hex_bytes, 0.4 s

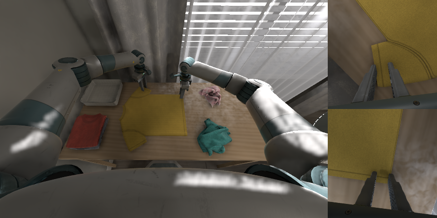R 131 642 533, 0 100 0, 0 0 100, 28. L -157 643 607, -1 100 0, -52 0 -85, 28. Base. Head 0 57. Camera 1420, 0 84 54, 100 0 0

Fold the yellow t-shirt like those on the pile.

8097FD844800800800C807FF7FE839800800800C80800800800800800
